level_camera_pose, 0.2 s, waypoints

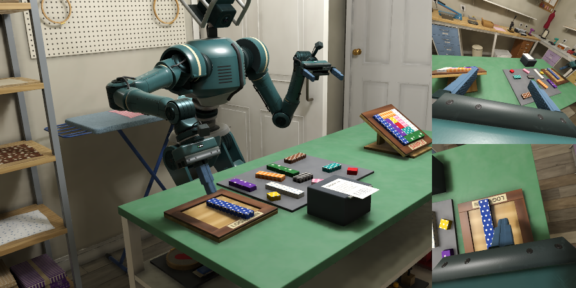R -35 392 993, 32 89 -34, -73 0 -68, 0. L 408 221 1639, 25 28 -93, -96 -5 -27, 110. Base. Camera 481, -1 27 96, 100 5 0
R491598498532589466427500432000 L602555660525528407404495473110 B500500500

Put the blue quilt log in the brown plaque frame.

R491598498532589466427500432001
